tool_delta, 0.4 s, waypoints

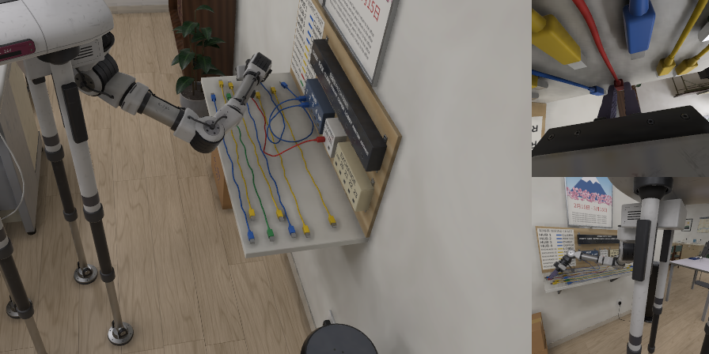R 23 1168 1758, -18 70 69, -97 -1 -24, 14. Base. Camera 1988, 6 69 72, 100 -8 0

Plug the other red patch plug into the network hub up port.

R487504483501500500486 B500500500
